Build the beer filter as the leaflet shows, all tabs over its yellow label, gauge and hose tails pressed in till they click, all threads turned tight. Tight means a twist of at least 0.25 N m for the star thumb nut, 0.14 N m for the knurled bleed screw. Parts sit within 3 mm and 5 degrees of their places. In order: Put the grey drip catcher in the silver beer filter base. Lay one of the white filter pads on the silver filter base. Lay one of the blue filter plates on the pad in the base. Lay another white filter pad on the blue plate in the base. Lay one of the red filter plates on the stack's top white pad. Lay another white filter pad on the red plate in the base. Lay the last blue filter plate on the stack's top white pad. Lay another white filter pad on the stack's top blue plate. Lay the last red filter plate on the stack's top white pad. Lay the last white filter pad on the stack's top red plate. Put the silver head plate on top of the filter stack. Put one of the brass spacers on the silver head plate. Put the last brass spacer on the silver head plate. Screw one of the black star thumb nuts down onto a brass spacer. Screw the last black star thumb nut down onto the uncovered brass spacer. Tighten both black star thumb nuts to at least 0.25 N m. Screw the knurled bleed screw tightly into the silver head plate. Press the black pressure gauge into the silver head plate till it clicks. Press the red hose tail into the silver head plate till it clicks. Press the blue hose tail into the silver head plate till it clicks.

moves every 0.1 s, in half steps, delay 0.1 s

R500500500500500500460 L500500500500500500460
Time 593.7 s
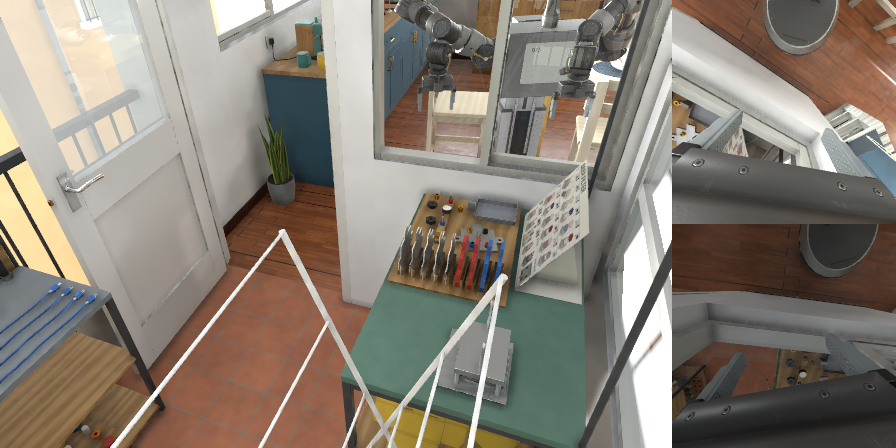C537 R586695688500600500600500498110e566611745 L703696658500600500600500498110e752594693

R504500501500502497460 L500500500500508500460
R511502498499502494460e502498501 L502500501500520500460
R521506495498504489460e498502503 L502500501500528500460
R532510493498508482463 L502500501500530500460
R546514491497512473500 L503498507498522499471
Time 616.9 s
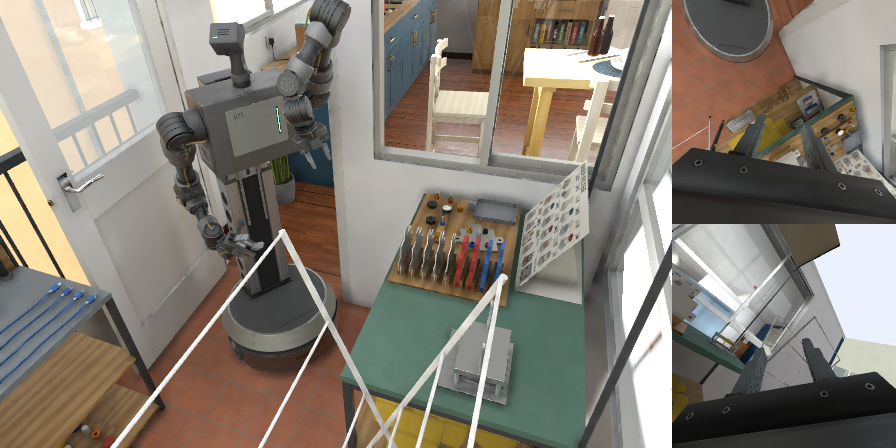C537 R422743552562445444428432487050e342747638 L479701604525596514585471545050e493586623

R494500501 B503501500
B503501487
B506501474
L501500496 B510501460
B513500448
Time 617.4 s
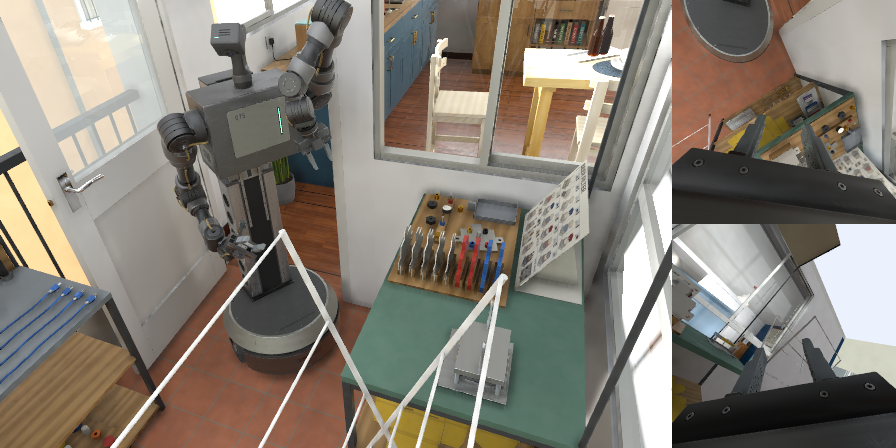C537 R420743550560444443427432489050e343747638 L478701600526596513586471542050e493586618

R500500497 B515500437
B517500429
L497500500 B518499423
R497500500 B519499419
B519499419
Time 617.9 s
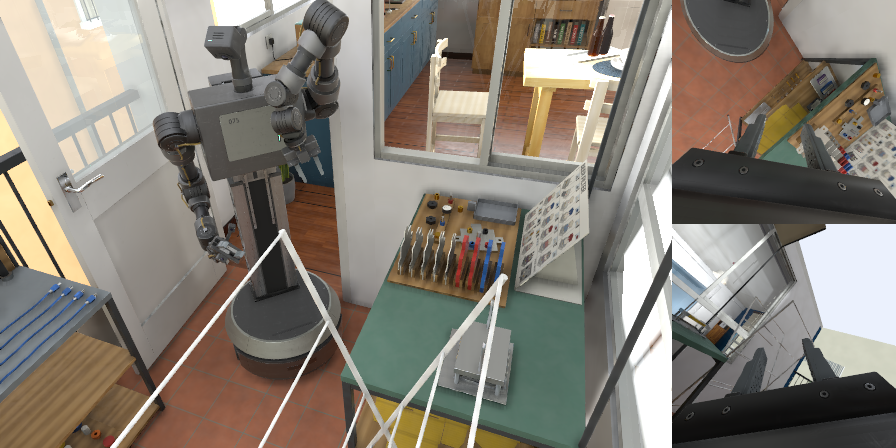C537 R399743542544444429427432508050e347747648 L468701575528596506594471519050e486586586

L498500499 B519499422
B518499425
B516499432
B514499442
R502500501 B511500454
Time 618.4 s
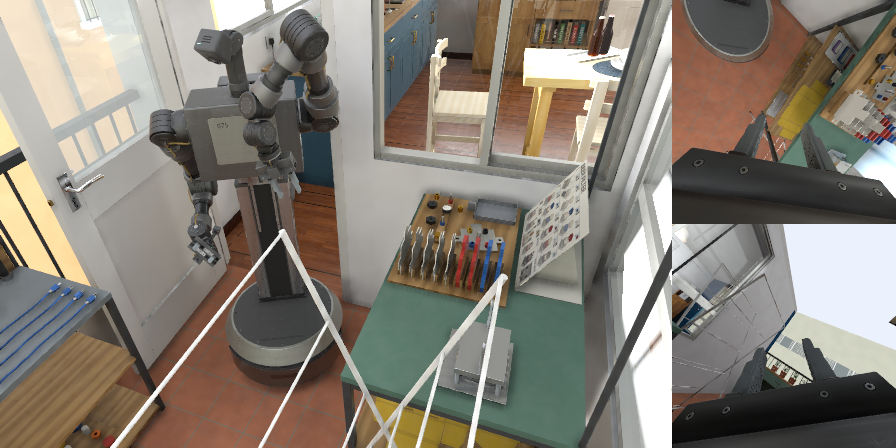C537 R378743539526444421431432525050e352747654 L453701555529596500596471496050e475586564

B508500466
L503500502 B505500480
R502498501
R503498500 L503498502
hold
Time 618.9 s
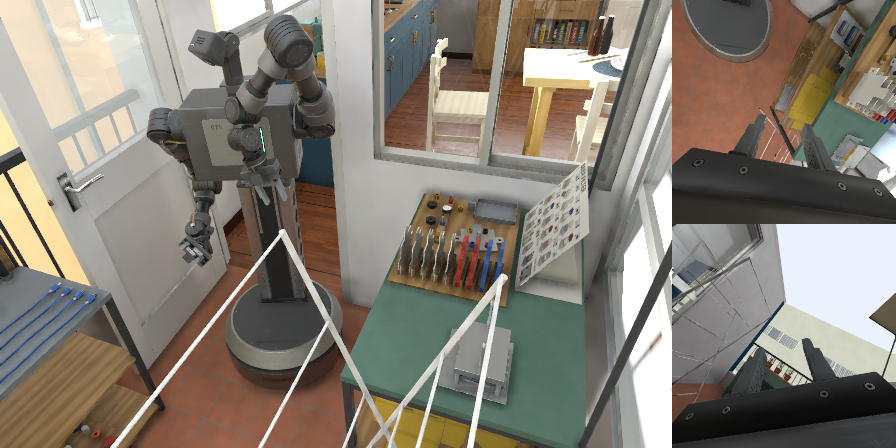C537 R368743540517444419434432533050e355747657 L445701548529596496595471486050e468586554

hold
hold
hold
hold
hold
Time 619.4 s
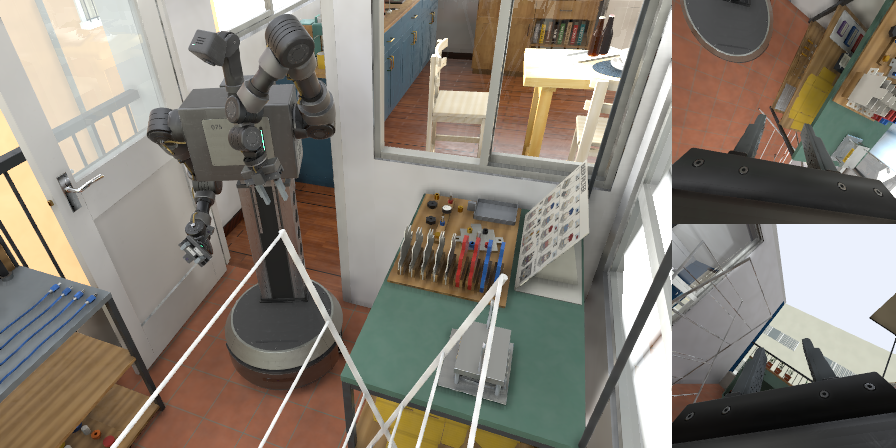C537 R369743540517444419434432532050e355747656 L445701548529596497595471486050e468586555

R500502500 L500502500
R500508500e500508500 L500508500e500508500
R500520500e500520500 L500520500e502520501
R500532500e500532500 L500532500e502532501
R500540500e500540500 L500540500e498540499
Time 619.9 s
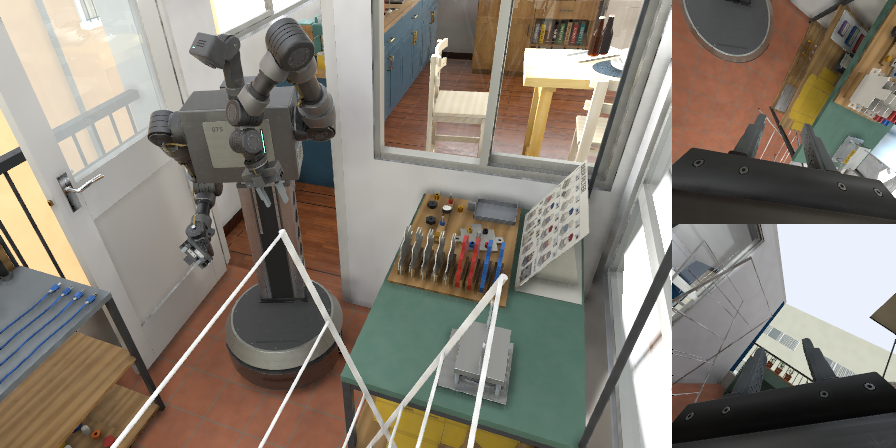C537 R369746540517444419434432532050e355749656 L445704548529596497595471486050e468588554

R500548500e500544497 L500548500e496546495
R500552500e498544496 L500552500e496550492
R500546500e498542499 L500546500e498544496
R500542500e500542500 L500542500e500542500
R500540500e500542500 L500540500e500540500
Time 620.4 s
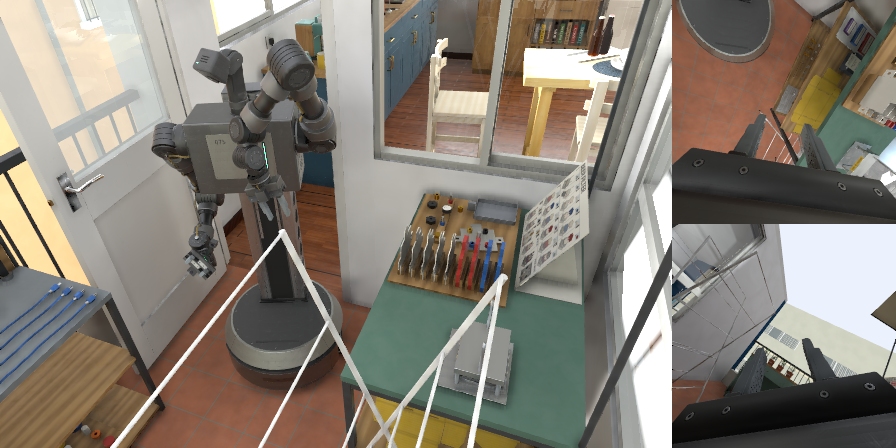C537 R369760540517444419434432532050e355762656 L445718548529596497595471486050e467602553

R500538500e500540500 L500538500e502540501
R500540500e500540500 L500540500e500540500
R500538500e502540501 L500538500e500538503
R500538500e500540500 L500540500e502540501
R500540500e500542500 L500540500e502542501
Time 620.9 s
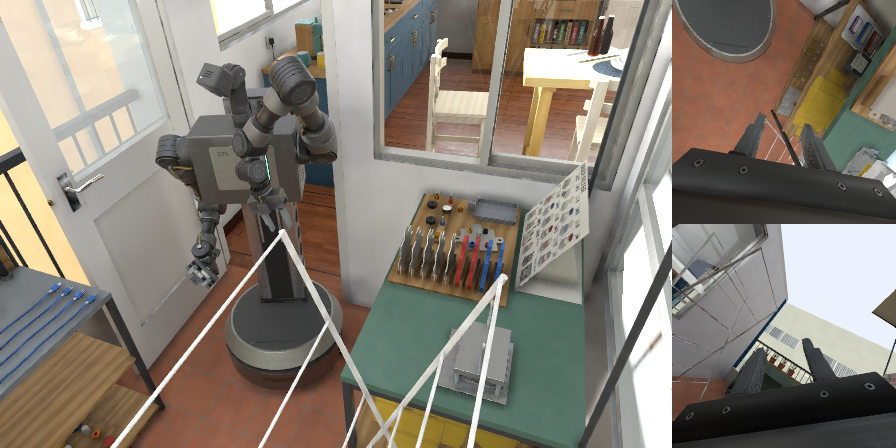C537 R369771540517444419434432532050e355774656 L445729548529596497595471486050e467613553

R500544500e500542500 L500542500e500542500
R500542500e500542500 L500542500e500542500
R500538500e500540500 L500540500e500540500
R500540500e500540500 L500540500e500540500
R500542500e500542500 L500540500e500540500
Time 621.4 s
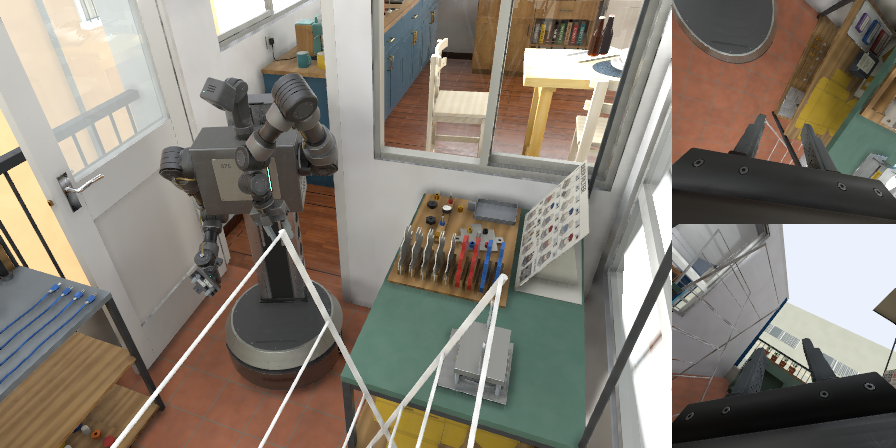C537 R369782540517444419434432532050e355785656 L445740548529596496595471486050e467625553

R500538500e502540501 L500538500e502538504
R500528500e502538504 L500530500e506534509
R502518501e502528504 L502518501e506524509
R502508501 L500506500
hold
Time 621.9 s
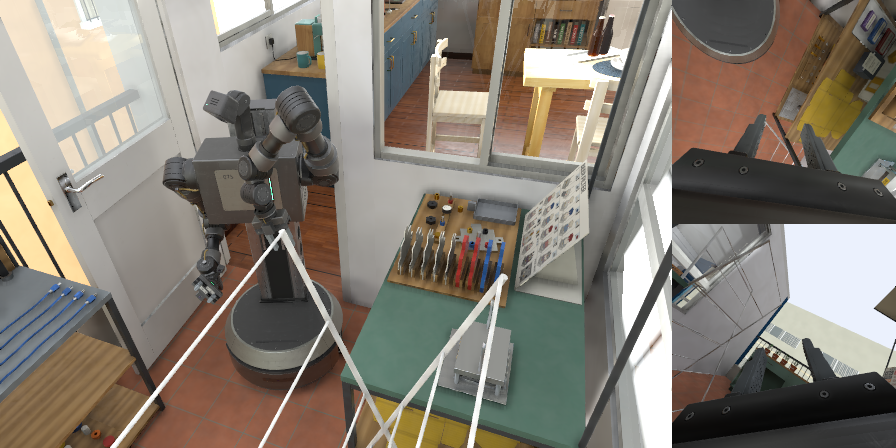C537 R369789540517444419434432532050e355793656 L445747548529596496595471486050e468632555

L500502500
hold
hold
R500500500 L500492503503500502495
L498478506507500507500
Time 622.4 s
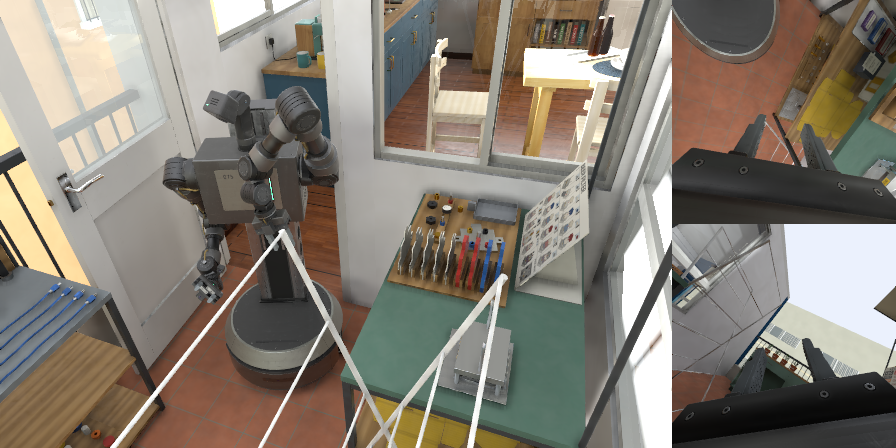C537 R369789540517444419434432532050e355793656 L445747548529596497595471486050e468632555

L499458509512502514500
L502440514516502519500
L502424518520502524500
L498412520525502527500e624506521
L498406520528502527500e619516518
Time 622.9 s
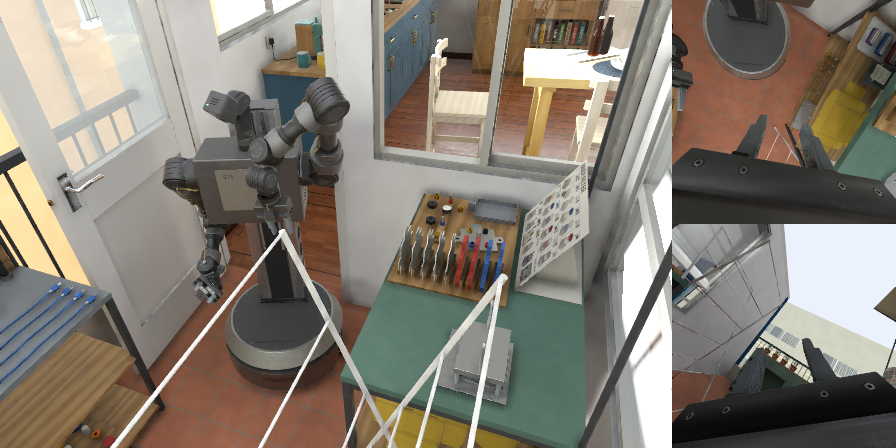C537 R369789540517444419434432532050e355793656 L445731551513599510598489482045e488629560

L501408520528502527500e603520521
L499408519528502527500e587520522
L498404520528502527500e578522518
L498402520527502528500e571528511
L501404520527502528500e564534503
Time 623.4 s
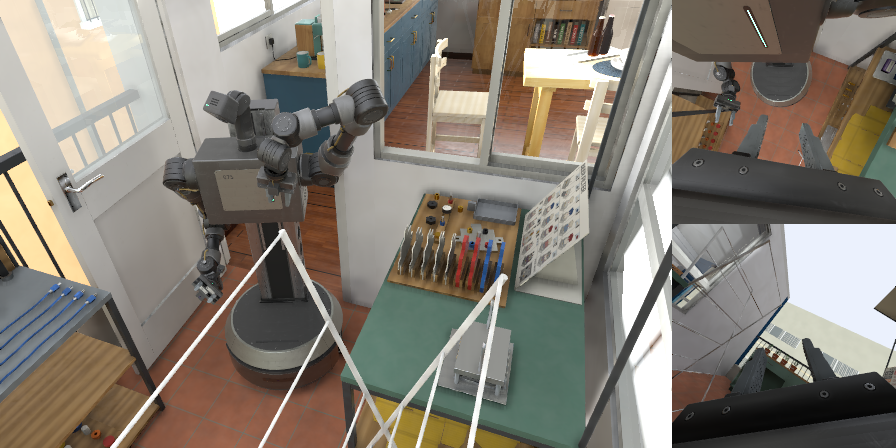C537 R369789540517444419434432532050e355793656 L445705557487593534596520481045e516634566

L501404520528502527500e558540494
L498402520529502528500e554548482
L496402519528504530500
L500402517528504530500
L502402518529502528500
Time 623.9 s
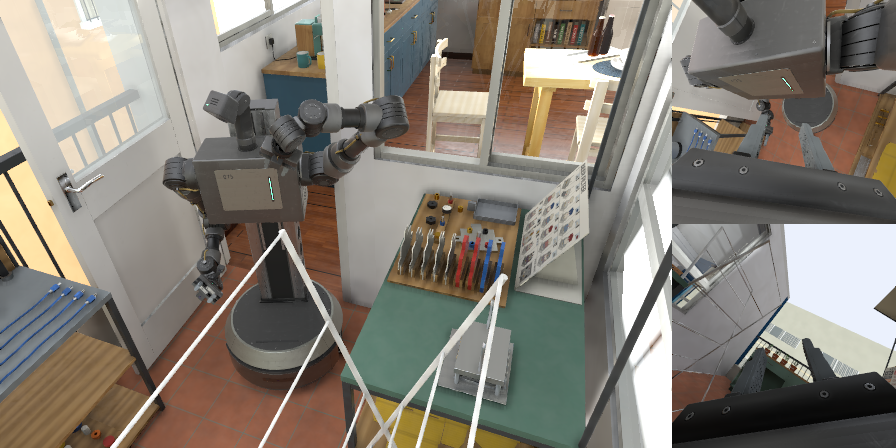C537 R369789540517444419434432532050e355793656 L445676563464574557585551487045e534649560

L503402517528502527500
L511408520527506528500
L524420524525508527500
L549440532523514526500
L572460536520522524500
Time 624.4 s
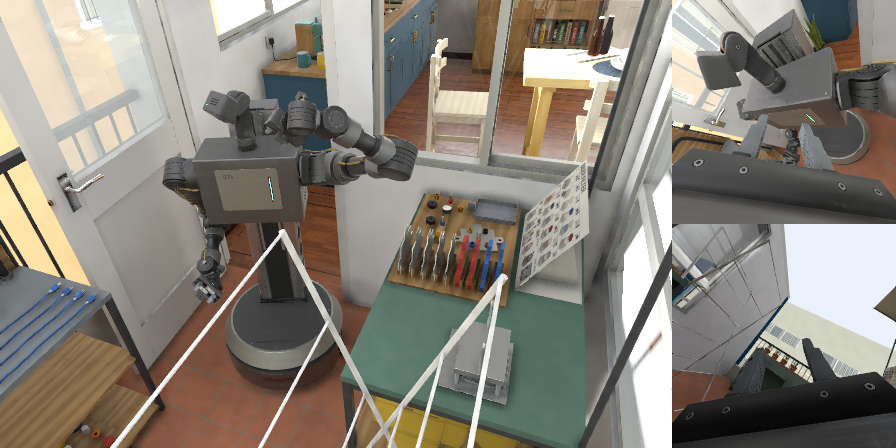C537 R369789540517444419434432532050e355793656 L449655568453552571571570496045e536669545

L591476542516526523500
L601486544514530522500
L605490545512530521500
L607492543511532522500
L607496543508532520500
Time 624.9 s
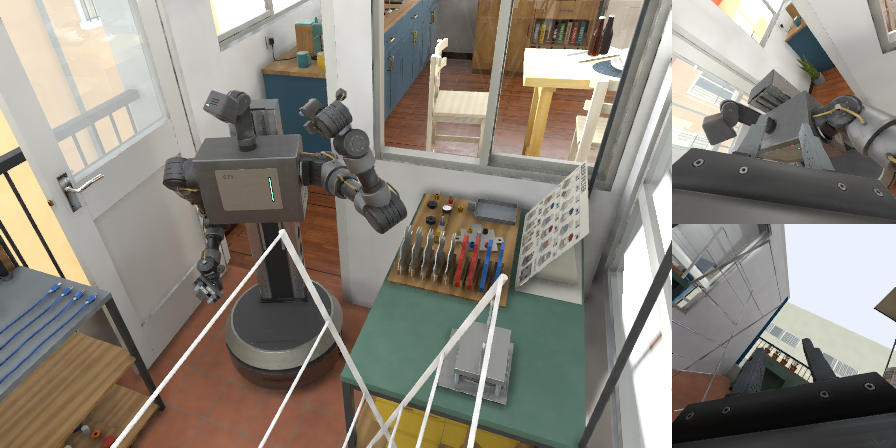C537 R369789540517445419434432532050e355793656 L475650580462535586553584489045e525700526

L606504540504532515500
L604520539498532510500
L603534538489532505500e322448475
L602546535480530501500e320404499
L599554533475530497500
